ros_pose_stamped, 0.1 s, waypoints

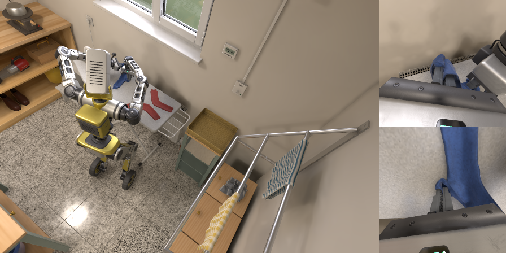R 528 84 893, 0 5 -100, 1 100 5, 4. L 597 156 958, 70 -56 -45, -66 -74 -10, 4. Base. Camera -681 -676 2195, 60 6 -80, 33 -93 18
right_pose: {position: {x: 0.5282, y: 0.0839, z: 0.8935}, orientation: {x: 0.003, y: 1.000, z: 0.027, w: 0.002}}
right_gripper: {position: 0.0037}
left_pose: {position: {x: 0.5973, y: 0.1562, z: 0.9582}, orientation: {x: 0.786, y: -0.328, z: 0.503, w: 0.145}}
left_gripper: {position: 0.0037}
base: {forward: 0.0000, left: 0.0000, turn_left: 0.000}

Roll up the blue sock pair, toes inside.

right_pose: {position: {x: 0.5287, y: 0.0725, z: 0.8960}, orientation: {x: -0.002, y: 1.000, z: 0.023, w: 0.001}}
right_gripper: {position: 0.0062}
left_pose: {position: {x: 0.5972, y: 0.1572, z: 0.9585}, orientation: {x: 0.787, y: -0.325, z: 0.504, w: 0.143}}
left_gripper: {position: 0.0137}
base: {forward: 0.0002, left: 0.0000, turn_left: 0.001}
